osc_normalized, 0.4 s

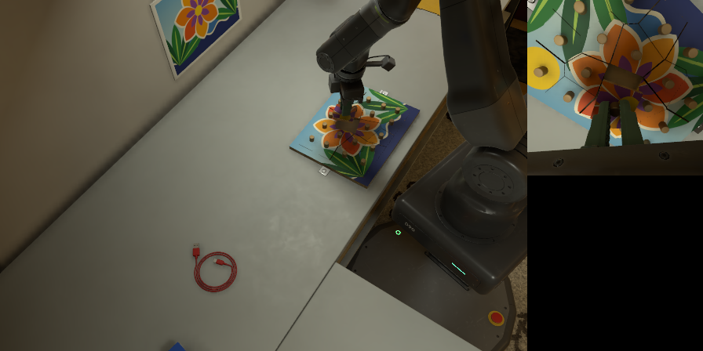R 55 -390 68, 0 0 -100, 54 84 0, 11. Base. Camera 653 114 937, -30 -47 -83, -77 63 -8

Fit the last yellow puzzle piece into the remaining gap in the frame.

[-0.027, 0.043, -0.139, -0.005, -0.011, -0.062, 1.00, 0.000, 0.000, 0.000]
